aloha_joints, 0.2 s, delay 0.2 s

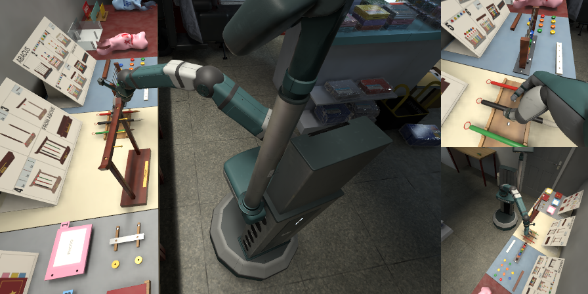R joints -46 52 59 39 80, 558 571 863, -22 62 -75, 86 -24 -46, 12, tips 15 28 124, 15 66 125, 6 44 74. Torso joints 497. Base. Camera -277 402 1576, 55 -25 -80, -37 -93 4
[-0.806, 0.913, 1.032, 0.688, 1.392, 0.12, 0.015, 0.028, 0.124, 0.015, 0.066, 0.125, 0.006, 0.044, 0.074, 0.497, 0.000, 0.000, 0.000]

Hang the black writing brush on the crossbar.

[-0.825, 0.974, 1.017, 0.635, 1.394, 0.13, 0.015, 0.028, 0.124, 0.015, 0.066, 0.125, 0.006, 0.044, 0.074, 0.497, 0.000, 0.000, 0.000]
